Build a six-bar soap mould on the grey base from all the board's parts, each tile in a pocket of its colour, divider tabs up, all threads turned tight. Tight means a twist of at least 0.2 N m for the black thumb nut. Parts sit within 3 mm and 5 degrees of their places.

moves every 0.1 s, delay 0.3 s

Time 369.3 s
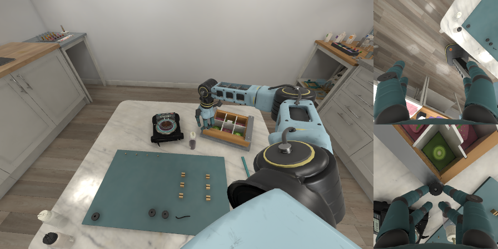C545 R521637386500600500547500412024t518481632i519521631m481512631r481486631e572562332 L378542222500600500585500553112t519566631i519434631m481434631r481566631e399522158 E457546

Rt500502499m500498500r500499500
Rt500511496i500486495m500487493r500512494
Rt500520492i500472488m500476484r500524486
Rt500525487i500464480m500469476r500532478
R500498500500508500500t500524488
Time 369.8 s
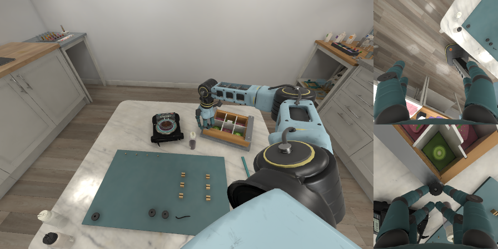C545 R521637386500600500547500412024t518481631i519521631m481506631r481490631e572562331 L378542222500600500585500553112t519566631i519434631m481434631r481566631e399522158 E457546

R499499502500521500500t500524488
R499498504500535500500m500471478
R499498506500546500500
R500498507500553500500
R501499508500556500500
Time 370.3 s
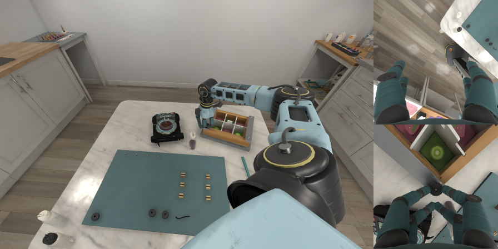C545 R520637386500600500535500406019t518484630i519518630m481503629r481493629e571563331 L378542222500600500585500553112t519566631i519434631m481434631r481566631e399522158 E457546

R501499506501547500500
R501499503501530500500
hold
hold
R500499499500498500500
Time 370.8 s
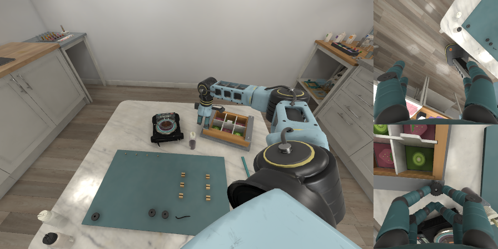C545 R520637389500600500467500406019t518484630i519518630m481503629r481493629e569564333 L378542222500600500585500553112t519566631i519434631m481434631r481566631e399522158 E457546

hold
hold
hold
hold
R500499500500509500500
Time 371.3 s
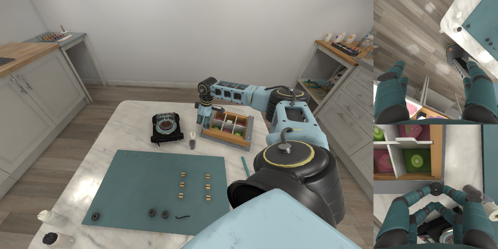C545 R520637390500600500462500407019t518484630i519518630m481503629r481493629e569564333 L378542223500600500585500553112t519566631i519434631m481434631r481566631e399522158 E457546

R500498501500515499500
R500498501500514499500
hold
R499498499501504500500
hold
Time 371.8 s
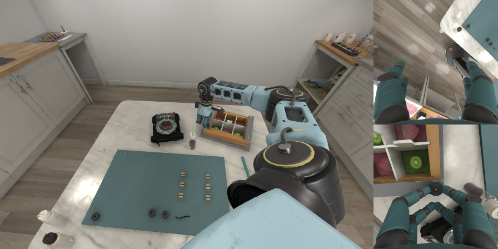C545 R521637390500600500454500411019t518484630i519518630m481503629r481493629e568564333 L378542223500600500585500553112t519566631i519434631m481434631r481566631e399522158 E457546

hold
hold
R500498500500512500500
R501498502500522500500i499465480
R501498502500521500500i499465480
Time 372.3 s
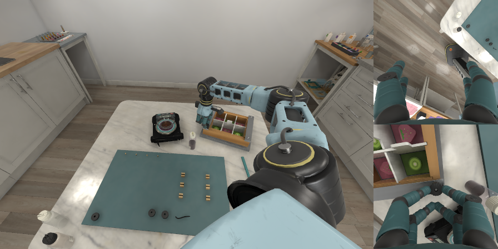C545 R520637390500600500450500413019t518484630i519518630m481503629r481493629e568564333 L378542223500600500585500553112t519566631i519434631m481434631r481566631e399522158 E457546

Ri499465480
Ri499465480
Ri498465480
Ri498465480
Ri498465480
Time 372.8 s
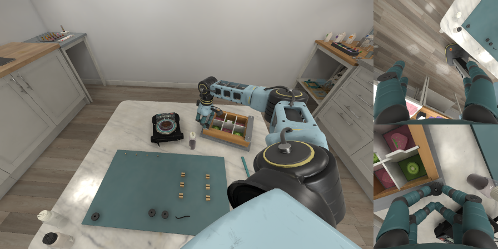C545 R521637391500600500434500424019t517484630i519518630m481503629r481493629e568565333 L378542223500600500585500553112t519566631i519434631m481434631r481566631e399522158 E457546

R500499499500500500500i498465480
Ri498465480
Ri498465480
Ri498465480
R500499499500500500500i498465480
Ri498465480
hold
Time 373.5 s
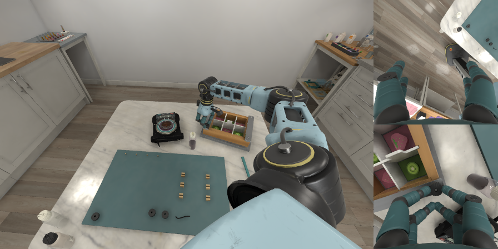C545 R521637391500600500435500424019t517484630i519518630m481503629r481493629e568565333 L378542223500600500585500553112t519566631i519434631m481434631r481566631e399522158 E457546

Rt502523489m500472478r500529479
Rt501517493i500474488m500480486r500520487
Rt500505499i500492498m500496497r500504497
Rt500499500i500501500m500505500r500495500
Rt500497500i500503500m500507500r500493500
Rt500495500i500505500m500510501r500490501
Rt501490500i500509500m500519502r500485502
Rt501492500i500507500m500517502r500487502
Rt501498500i500501500
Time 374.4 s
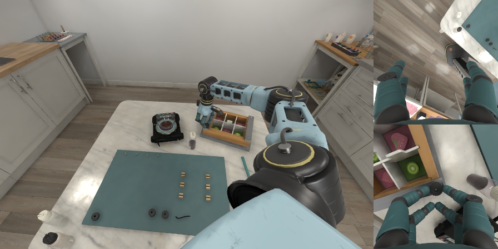C545 R521637391500600500435500424024t517481631i519521631m481507629r481489629e568565333 L378542223500600500585500553112t519566631i519434631m481434631r481566631e399522158 E457546

hold
Rm500502500
hold
hold
R500488499501501500500
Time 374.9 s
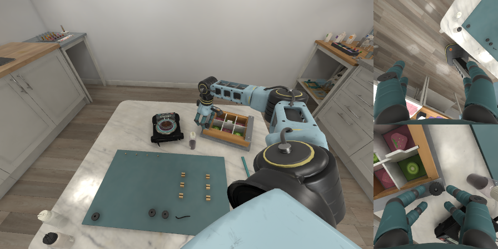C545 R521637391500600500435500424036t519474631i519526631m481526631r481474631e568565333 L378542222500600500585500553112t519566631i519434631m481434631r481566631e399522158 E457546

R497476497501499500500r500501500
R488464487500489500500m500499500
R477459476500476500500
R466464465500463500500
R460475458500456500500
R457485455499452500500
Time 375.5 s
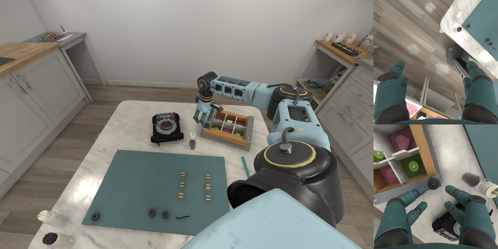C545 R519630389500600500439501421035t519475631i519526631m481526631r481475631e570563332 L378542222500600500585500553112t519566631i519434631m481434631r481566631e399522158 E457546

R456493454499450500500
R456497454499450500500
R455499453499450500500
R456499453499450500500
R456499453499450500500
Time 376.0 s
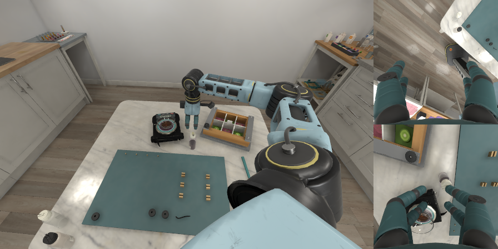C545 R502621372500600501498501400035t519475631i519526631m481525631r481475631e569562333 L378542223500600500585500553112t519566631i519434631m481434631r481566631e399522158 E457546

R456499454499450500500
R456500454499451500500
R456500454500451500500e463510507
R456499454500451501500e460508506
R456499454499451501500e458508504
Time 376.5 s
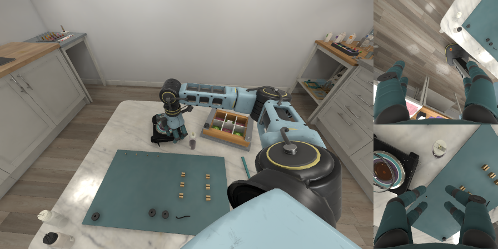C545 R484621353501600500565500424035t519475631i519526631m481525631r481475631e560566336 L378542222500600500585500553112t519566631i519434631m481434631r481566631e399522158 E457546

R456499454499450501500e455508502
R456500454499450500500e452507500
R457500454500450500500
R457500455500451501500
R456499455500451501500
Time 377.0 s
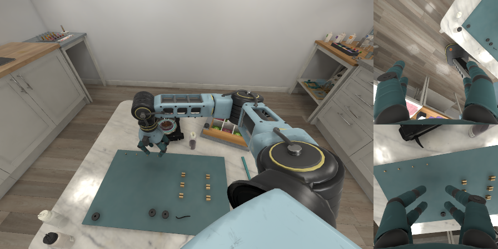C545 R465621335501600500599500485035t519475631i519526631m481525631r481475631e543570339 L378542222500600500585500553112t519566631i519434631m481434631r481566631e399522158 E457546

R456499455499451501500
R457499454499451500500
R457500454499451501500
R457501454500450501500
R457505455500450501500
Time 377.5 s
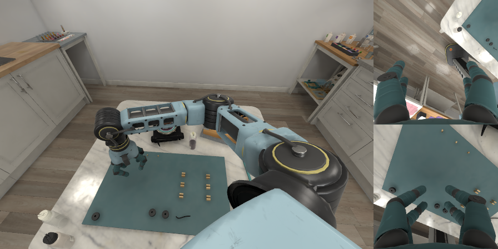C545 R446621316501600500584499554035t519475631i519525631m481525631r481475631e522572336 L378542222500600500585500553112t519566631i519434631m481434631r481566631e400522158 E457546

R457511455500451501500
R459524457500453501500
R462538460499456501500
R472548470499466501500
R482551480500477501500
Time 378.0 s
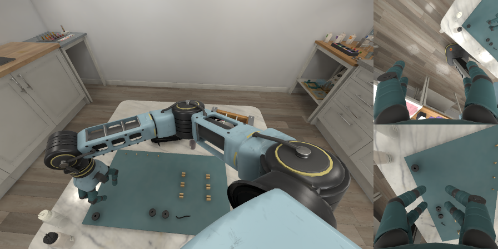C545 R428624297501600500529499596035t519475631i519525631m481525631r481475631e500570327 L378542222500600500585500553112t519566631i519434631m481434631r481566631e400522158 E457546

R492544490500488502500
R498534496
R501520500
hold
hold
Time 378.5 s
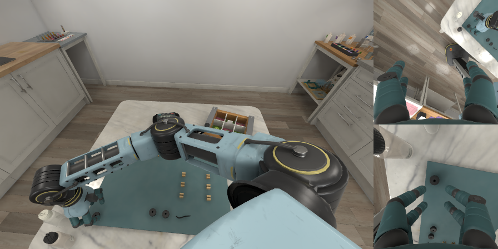C545 R418642287501600500489500599035t519475631i519525631m481525631r481475631e489575314 L378542223500600500585500553112t519566631i519434631m481434631r481566631e400522159 E457546

hold
R501500500
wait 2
R502505499
R502510498
R502516498
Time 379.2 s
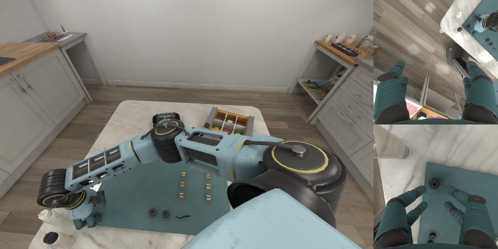C545 R418646287500600500489500599035t519475631i519525631m481525631r481475631e489577313 L378542223500600500585500553112t519566631i519434631m481434631r481566631e400522158 E457546

R502519499
R502518500
R502514500
R502509500
R502504500
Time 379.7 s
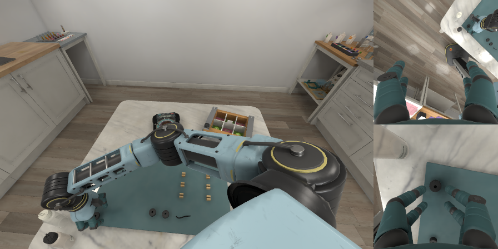C545 R418650286500600500489500599035t519475631i519525631m481525631r481475631e489579311 L378542223500600500585500553112t519566631i519434631m481434631r481566631e400522158 E457546

hold
hold
hold
hold
hold
R502499501
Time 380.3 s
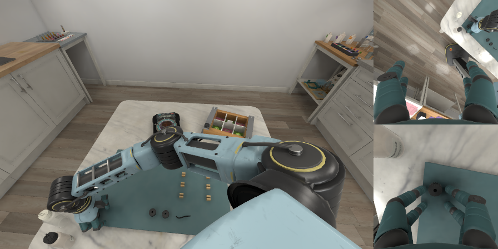C545 R418654287500600500489500599035t519475631i519525631m481525631r481475631e489580310 L378542223500600500585500553112t519566631i519434631m481434631r481566631e400522158 E457546

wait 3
Rt500505500i500494500m500494500r500506500
Rt500502500i500496499m500496499r500504499
Rt500510497i500484495m500484495r500516495
Rt500504500i500496500m500495500r500505500
Rt500501501i500501501
Ri500499500m500501501r500499501
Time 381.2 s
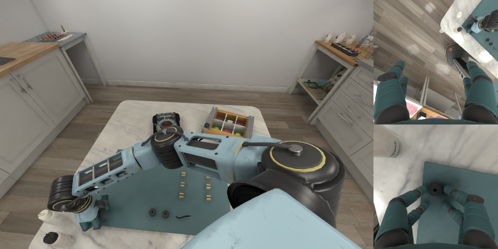C545 R418654287500600500489500599028t519478631i519522631m481521631r481479631e489580310 L378542223500600500585500553112t519566631i519434631m481434631r481566631e400522158 E457546

Rt500510496i500483493m500486494r500514494
Rt500519491i500470485m500473485r500527485
Rt500523489i500466481m500470482r500530482
Rt500521490m500479487r500521487
Rt500522490i500465481m500478487r500522487
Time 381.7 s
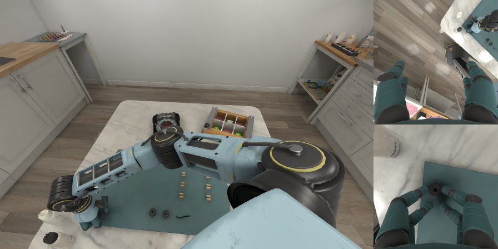C545 R418654287500600500489500599020t519481630i519518630m481510628r481490628e489580310 L378542223500600500585500553112t519566631i519434631m481434631r481566631e400522158 E457546

hold
Ri500465480
hold
hold
R502488500
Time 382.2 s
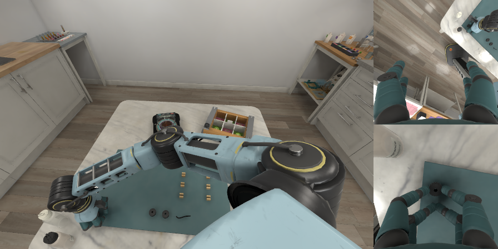C545 R418654287500600500489500599019t519483629i519517630m481505626r481495626e489580310 L378542223500600500585500553112t519566631i519434631m481434631r481566631e400522158 E457546

R503474501
R508454503
R516440507500501500500
R531436514e524480536
R546441522500502499500
R561456529500502499500
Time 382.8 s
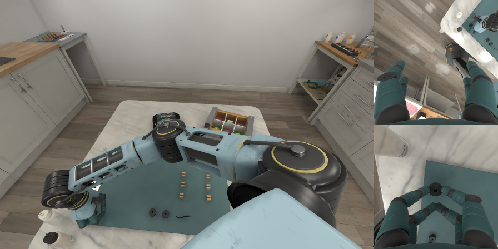C545 R419645287500600500489500599019t519483629i519517630m481505627r481495627e490578313 L378542223500600500585500553112t519566631i519434631m481434631r481566631e400522158 E457546

R570471534500503499500
R576485537
R578494538499503498500
R580498538500503498500
R580500537500503498500
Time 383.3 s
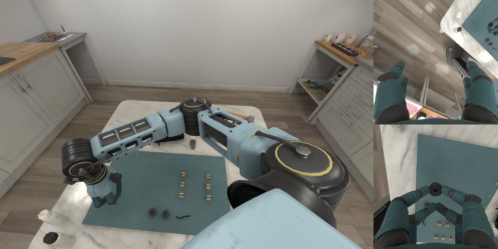C545 R440625298499600500492499600019t519483629i519517630m481505627r481495627e506571330 L378542223500600500585500553112t519566631i519434631m481434631r481566631e400522158 E457546

R580500537500503499500
R580500537
R580500537500503499500
R580500537500503498500
R580500537500503498500
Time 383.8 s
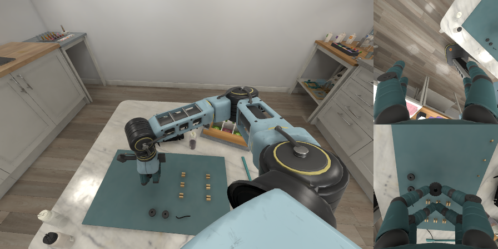C545 R471624313499600500496500600019t519483629i519517630m481505627r481495627e540567340 L378542222500600500585500553112t519566631i519434631m481434631r481566631e400522158 E457546

R579500537500503499500
R579500537500503499500
R579499537500503499500
R579499537500503499500
R579499537500503499500
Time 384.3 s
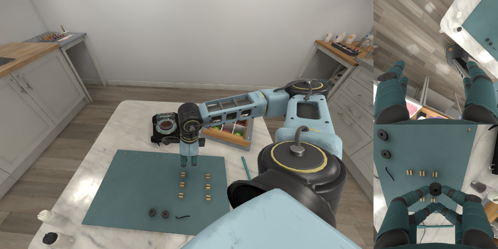C545 R503625329499600500500500600019t519483629i519517630m481505627r481495627e576557330 L378542223500600500585500553112t519566631i519434631m481434631r481566631e399522158 E457546

R578499537e530477454
R578499537501503499500e522483460
R578499537501503499500e516488467
R578500537501503499500e512491473
R578502536500503499500
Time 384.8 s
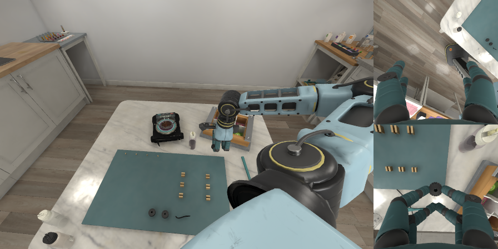C545 R535624345499600499504501600019t519483629i519517630m481505627r481495627e596543310 L378542223500600500585500553112t519566631i519434631m481434631r481566631e399522158 E457546

R576504536
R570509532501502499500
R559514528501502499500
R540519518
R521521509
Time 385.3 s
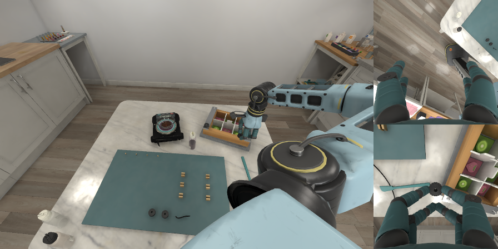C545 R567625360499600499508501600019t519483629i519517630m481505627r481495627e600540299 L378542223500600500585500553112t519566631i519434631m481434631r481566631e399522158 E457546

R507516503
R502509500
hold
Rt500521491i500464479
hold
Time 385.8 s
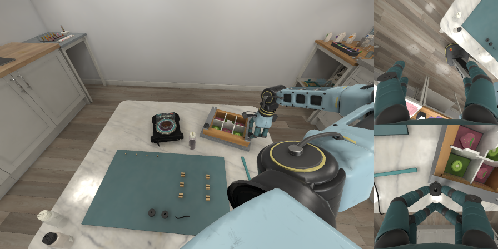C545 R580633366500600500509500600019t519483629i519517630m481505627r481495627e599541302 L378542223500600500585500553112t519566631i519434631m481434631r481566631e399522158 E457546

hold
hold
R499499499
R498499499
hold
R499500498
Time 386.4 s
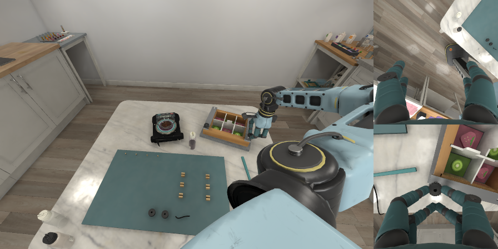C545 R580633366500600500509500600019t519482630i519517630m481505627r481495627e599541302 L378542223500600500585500553112t519566631i519434631m481434631r481566631e399522158 E457546

hold
hold
hold
hold
hold
hold
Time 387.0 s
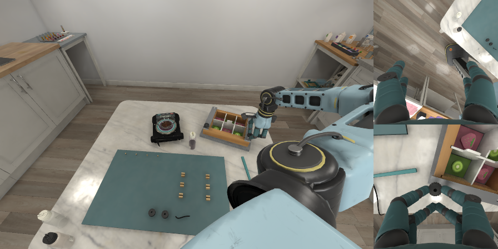C545 R579633366500600500509500600019t519482630i519517630m481505627r481495627e599541302 L378542223500600500585500553112t519566631i519434631m481434631r481566631e399522158 E457546

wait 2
R500499501
R500500502
R500501502
hold
R500502499
R500503499
R500505499e500506502
R500506499
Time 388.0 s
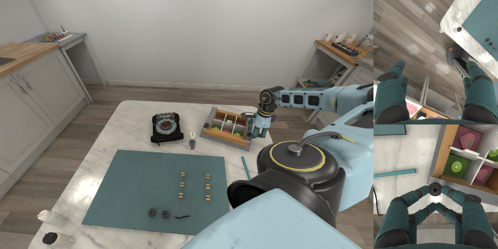C545 R579634367500600500509500600019t519482630i519517630m481505627r481495627e599542303 L378542223500600500585500553112t519566631i519434631m481434631r481566631e399522158 E457546

R500505499
hold
hold
hold
hold
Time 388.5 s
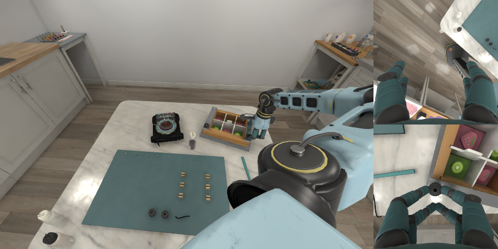C545 R579636367500600500509500600019t519482630i519517630m481505627r481495627e599543303 L378542223500600500585500553112t519566631i519434631m481434631r481566631e399522158 E457546

R501501499
R501503498500503500500
R500503496500514500500
R499501494500529500500
R498500491500547500500
R496500490500561500500
R494500490500569500500e502497495
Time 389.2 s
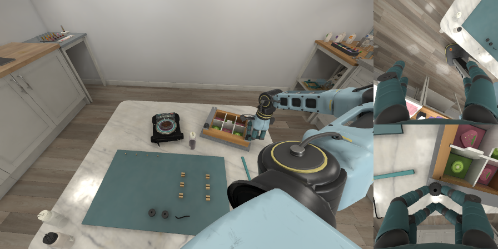C545 R579637367500600500514500599019t519482630i519517630m481505627r481495627e599543304 L378542223500600500585500553112t519566631i519434631m481434631r481566631e399522158 E457546

R492500491500573500500
R490500492500574500500
R489500495500575500500
R488500497500575500500e499500502
R488500500500575500500
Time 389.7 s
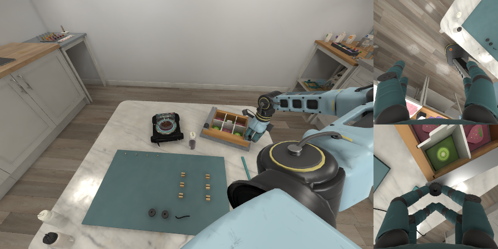C545 R577637364500600500582500557019t519482630i519517630m481505627r481495627e599542303 L378542223500600500585500553112t519566631i519434631m481434631r481566631e399522158 E457546

R489500502501575500500
R490500504501575500500
R491500506500574500500e497504507
R493500508500574501500
R496500510500574501500
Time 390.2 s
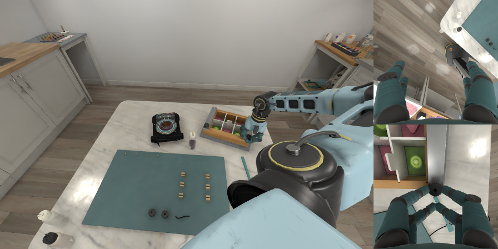C545 R572637363500600500589500455019t519482630i519517630m481505627r481495627e598541304 L378542223500600500585500553112t519566631i519434631m481434631r481566631e399522158 E457546

R498500510501575500500
R500500510501575500500
R503500510500575500500t500521491i500466479m500479486r500521486e497505506
R505500509500575500500
R507500508500575500500
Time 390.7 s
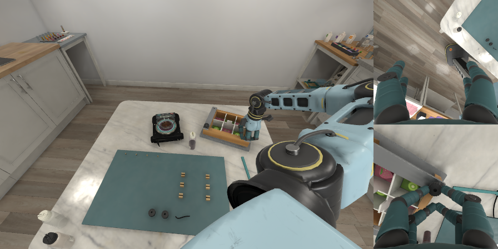C545 R570637367500600500505500400019t519482630i519516630m481505627r481495627e597543307 L378542223500600500585500553112t519566631i519434631m481434631r481566631e399522158 E457546

R509500506501575500500
R511500504501574500500
R512500502501574500500e501501499
R512500500500574500500
R512500497500575500500
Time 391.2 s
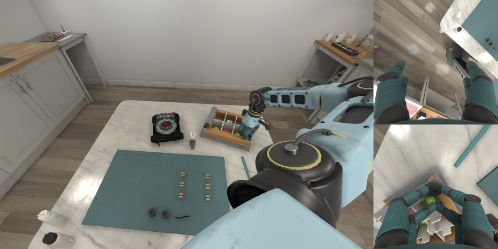C545 R572637371500600500414500448019t518481630i519516630m481505627r481495627e596543309 L378542223500600500585500553112t519566631i519434631m481434631r481566631e399522158 E457546

R511500495500571500500
R508500495501551500500
R505500496501528500500
hold
hold
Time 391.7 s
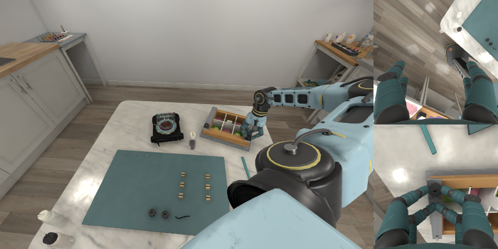C545 R576637371500600500413500549019t518481630i519516630m481505627r481495627e596543309 L378542223500600500585500553112t519566631i519434631m481434631r481566631e399522158 E457546

hold
hold
R500498499500497500500t500511496i500481492m500489494r500511494
R500497499500492500500t500499500i500499500m500499500r500499500
R498497500500478500500t500498500i500502500m500502500r500498500
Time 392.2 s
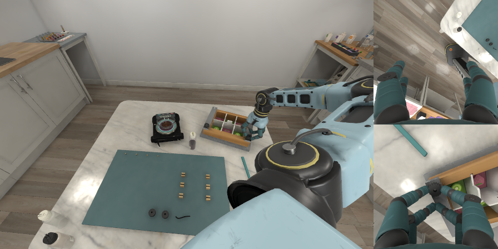C545 R578637371500600500428500569019t518482630i519516630m481505627r481495627e596542308 L378542223500600500585500553112t519566631i519434631m481434631r481566631e399522158 E457546

R496498502500463500500t500496500i500503500m500504500r500496500
R493498502500447500500i500502499e499505503
R490499502500437500500t500499500e499506503
R489499500500431500500t500501500e499506503
R489499498500429500500m500506501r500495501e499502502
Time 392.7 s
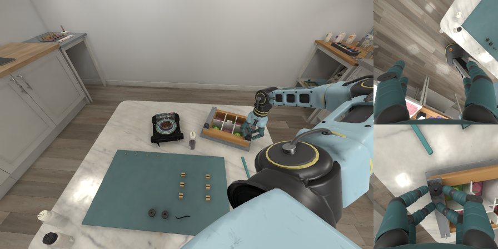C545 R577637371500600500412500547026t518478630i519521631m481508627r481491627e596542308 L378542223500600500585500553112t519566631i519434631m481434631r481566631e399522158 E457546

R489499495500428500500t500500501i500501501m500510503r500491503e500501500
R490499493500428500500t500499501i500502501m500511503r500489503e501502499
R491500491500428500500t500498501i500502501m500509503r500491503
R493499490500428500500r500494502
R495500489500427500500m500504501
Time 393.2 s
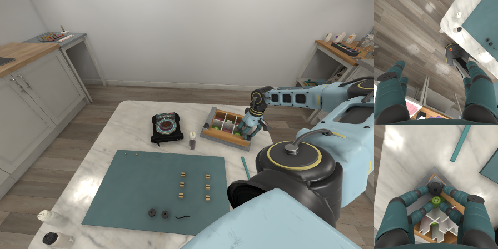C545 R572637371500600500412500452027t518478631i519521630m481515629r481485629e596543309 L378542223500600500585500553112t519566631i519434631m481434631r481566631e399522158 E457546

R498499488500427500500r500498501
R500499488500427500500i500501500e504496492
R502499488500428500500r500499500e505499491
R505499488500428501500
R506499489500428501500
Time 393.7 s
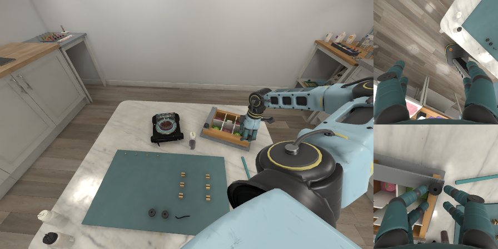C545 R570637367500600500497500400030t518477631i519523631m481523631r481477631e597543308 L378542223500600500585500553112t519566631i519434631m481434631r481566631e399522158 E457546

R509500491500428500500
R510500493500428500500
R511500495500427500500e503500494
R512499497500427500500e503500494
R512499499500428500500e503503495
